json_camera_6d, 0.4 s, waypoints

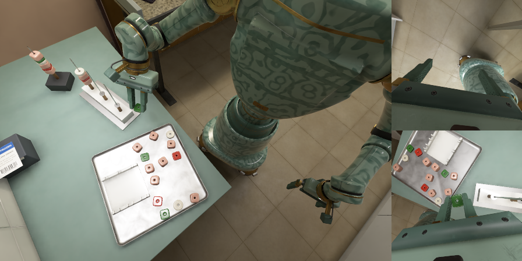R -183 -77 583, -17 75 64, -95 -29 9, 27. L 423 253 719, -5 41 91, -84 -51 19, 110. Base. Camera 1413, 5 -41 -91
{"right": {"position": [-0.183, -0.077, 0.583], "rotation": [-0.254, 0.597, -0.761, -0.952, -0.293, 0.087], "gripper": 0.027}, "left": {"position": [0.423, 0.253, 0.719], "rotation": [-0.542, 0.757, -0.365, -0.839, -0.512, 0.185], "gripper": 0.110}, "base": [0.000, 0.000, 0.000]}

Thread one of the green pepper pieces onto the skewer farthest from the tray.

{"right": {"position": [-0.241, -0.161, 0.581], "rotation": [-0.387, 0.548, -0.742, -0.891, -0.431, 0.147], "gripper": 0.022}, "left": {"position": [0.423, 0.253, 0.719], "rotation": [-0.543, 0.756, -0.365, -0.839, -0.512, 0.186], "gripper": 0.110}, "base": [0.000, 0.000, 0.000]}
